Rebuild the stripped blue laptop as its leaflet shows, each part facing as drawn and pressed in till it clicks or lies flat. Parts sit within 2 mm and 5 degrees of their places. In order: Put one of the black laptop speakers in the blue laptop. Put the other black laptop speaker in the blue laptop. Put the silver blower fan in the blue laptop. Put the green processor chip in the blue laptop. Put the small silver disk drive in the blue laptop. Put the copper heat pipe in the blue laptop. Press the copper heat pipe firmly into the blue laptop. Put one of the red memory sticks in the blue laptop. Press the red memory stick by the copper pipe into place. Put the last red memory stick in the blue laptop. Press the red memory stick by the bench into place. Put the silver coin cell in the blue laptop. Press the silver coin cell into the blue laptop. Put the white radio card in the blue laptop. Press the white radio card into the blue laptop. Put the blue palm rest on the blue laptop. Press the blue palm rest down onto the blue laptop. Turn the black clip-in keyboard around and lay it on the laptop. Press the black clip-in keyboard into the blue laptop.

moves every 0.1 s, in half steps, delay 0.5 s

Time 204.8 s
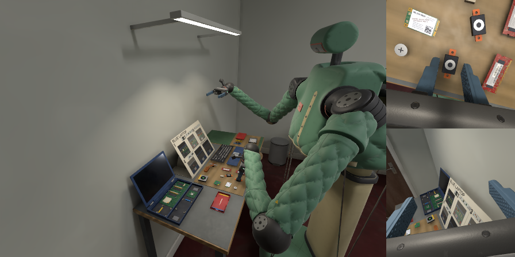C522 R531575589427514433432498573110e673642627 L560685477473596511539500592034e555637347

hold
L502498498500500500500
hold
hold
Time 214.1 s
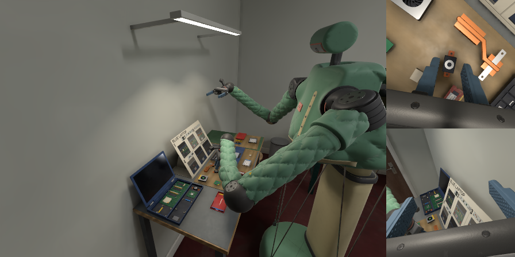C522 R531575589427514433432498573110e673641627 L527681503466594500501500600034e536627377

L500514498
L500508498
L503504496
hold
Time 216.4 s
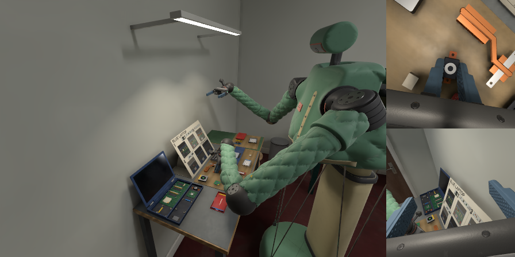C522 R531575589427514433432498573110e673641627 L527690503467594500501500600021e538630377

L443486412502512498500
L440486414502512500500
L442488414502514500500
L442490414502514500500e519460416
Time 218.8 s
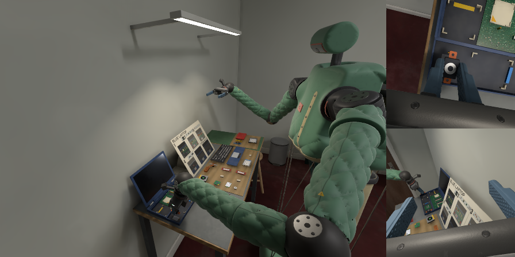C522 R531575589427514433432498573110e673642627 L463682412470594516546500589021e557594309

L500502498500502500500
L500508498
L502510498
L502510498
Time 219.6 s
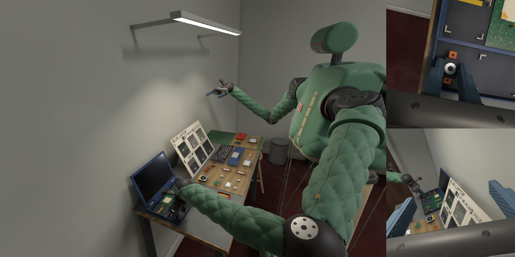C522 R531575589427514433432498573110e673642627 L463688412470594516547500588021e557597310

hold
L502500498500500500510
L502498498500500500506
hold
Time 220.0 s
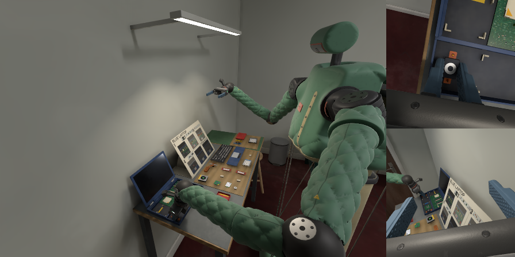C522 R531575589427514433432498573110e673642627 L463690412470594516547500588021e557598311

hold
hold
hold
hold
L500470498
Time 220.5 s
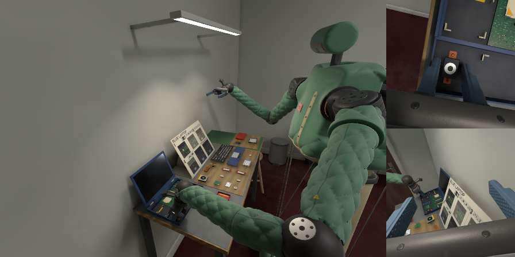C522 R531575589427514433432498573110e673642627 L463690412470594516547500588028e557598311

L502442500498502500539
L510428512496508499500e488470500
L518430527494516501500e480470509
L527450547490526500500
L534476558488532502500
L537488564486536502500
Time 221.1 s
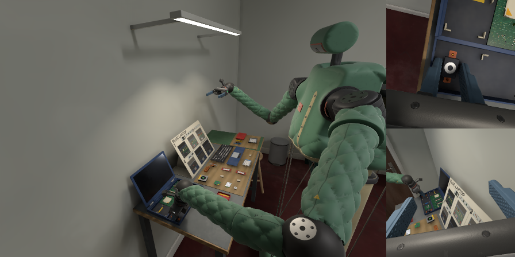C522 R531575589427514433432498573110e673642627 L463688412470594516547500588027e557597311

L537490562486536502500
L539492565486536502500
L537492560488536502500
L537490564488538500500e460496549
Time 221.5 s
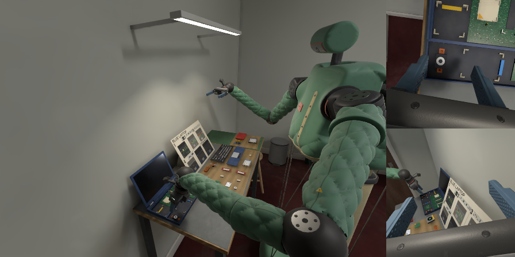C522 R531575589427514433432498573110e673642626 L466675418471595514557505582066e555591311

L539494563486538500500e457494554
L537496562486536498500e459498556
L537498560488536496500e463500555
L537498562489536494500
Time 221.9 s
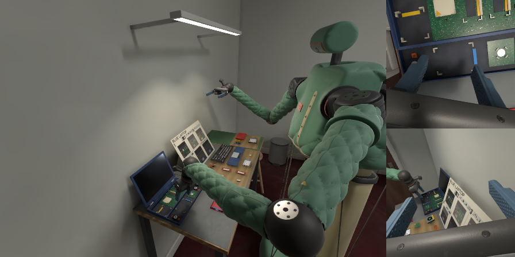C522 R531575589427514433432498573110e673642626 L474674431473596511576514563066e549591317

L536498558489536492500
L537500562489536492500
L537502560489536492500
L537502560491536491500
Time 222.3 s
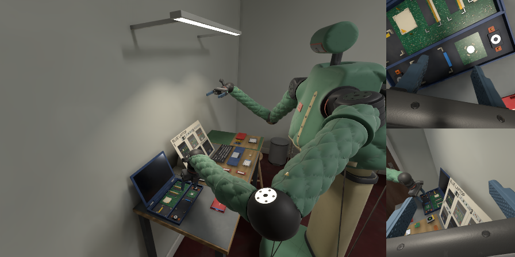C522 R531575589427514433432498573110e673642627 L482673446476597508591519538066e541590327

L536502558492536489500
L535504560494536489500
L536504558494536489500e471498572
L534508556494534489500
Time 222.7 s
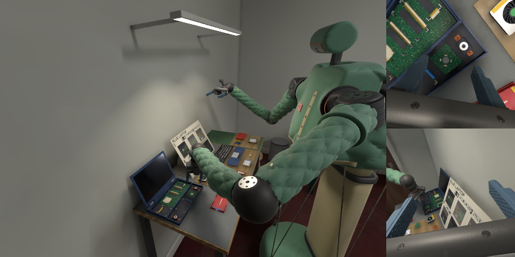C522 R531575589427514433432498573110e673642627 L489673459483598506598516511066e534589338

L531510551496530489500
L523526534497522491500
L512536514501512496500
L506526503
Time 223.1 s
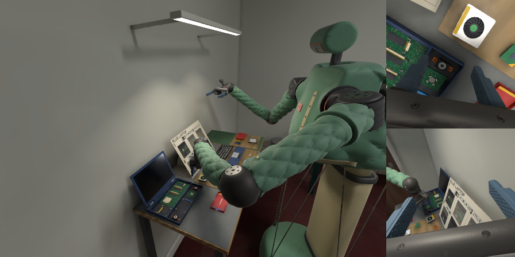C522 R531575589427514433432498573110e673642627 L496674473492600503598508482066e528590351

L502506498
hold
hold
L502504498
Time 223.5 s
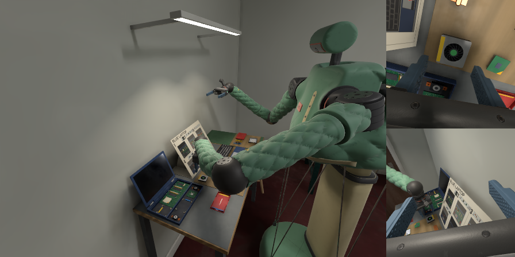C522 R531575589427514433432498573110e673641627 L502678484500600499592500461066e524591363

L503512496500498502500
L503520496
L502522498
L502520498
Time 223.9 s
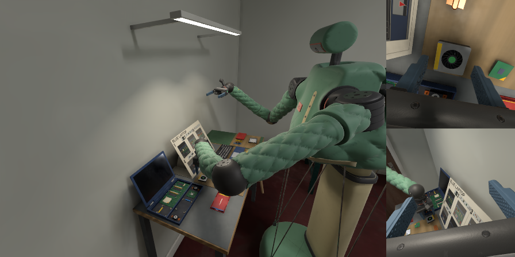C522 R531575589427514433432498573110e673641627 L503682484500600500591500459066e524593364

L502514498
L502510498
L502506498500500500500
hold
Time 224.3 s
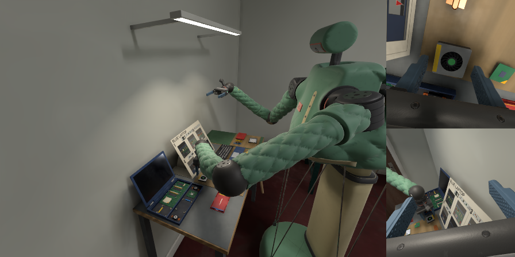C522 R531575589427514433432498573110e673642627 L503684484500600500592500460066e524594364

hold
L502496498500500500482
hold
hold
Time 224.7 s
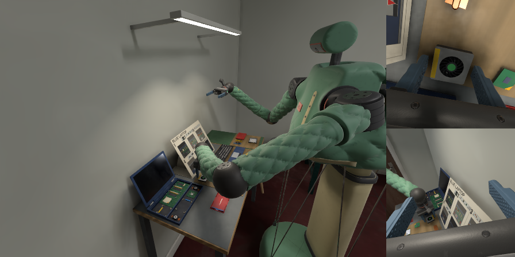C522 R531575589427514433432498573110e673641627 L503688484500600500592500460066e525596365

hold
hold
L500498498500500500491
hold
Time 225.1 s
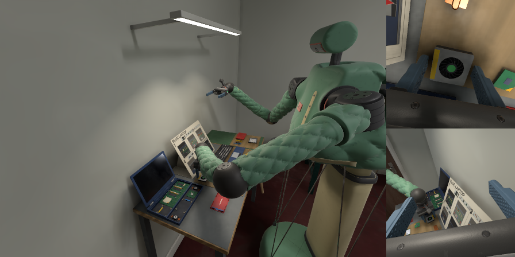C522 R531575589427514433432498573110e673642627 L503689484500600500592500460057e525596365

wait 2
L502472498
L499446494
L483430477503500507500
L466436458504502515500
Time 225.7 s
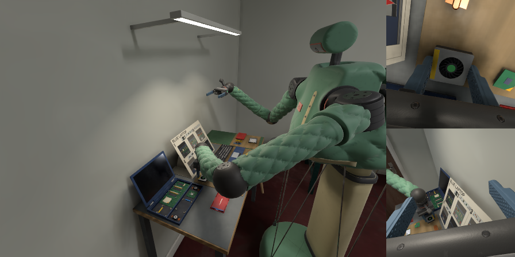C522 R531575589427514433432498573110e673642627 L503689484500600500592500460053e525596365

L447452439508502526500
L433474425509502532500
L428488418509502534500
L424490416509502532500e529486430
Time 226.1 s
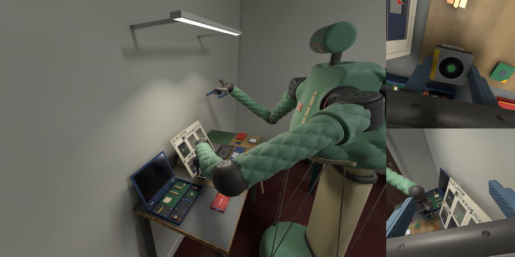C522 R531575589427514433432498573110e673641627 L502682484499600500592501460053e524594364

L426492418507502523500e525484443
L426492418504502515500
L428498418500502502500
L426502418496502489500
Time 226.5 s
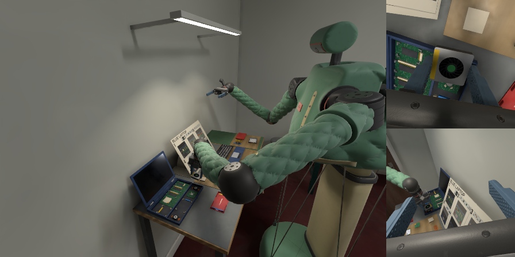C522 R531575589427514433432498573110e673642627 L490673470480598506589521459053e527587350

L427502420493502479500
L429504420492502472500
L429506422491502468500
L433510425489502468500
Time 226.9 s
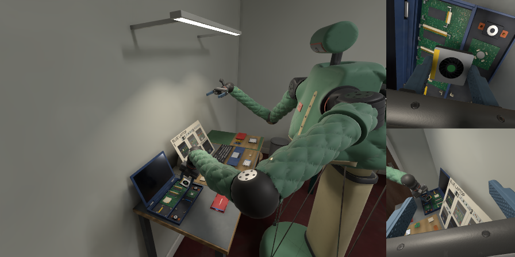C522 R531575589427514433432498573110e673642627 L474672453466594510584535459053e534583335

L447528439492502474500
L461546454495502483500
L482552473
L496546489498500500500
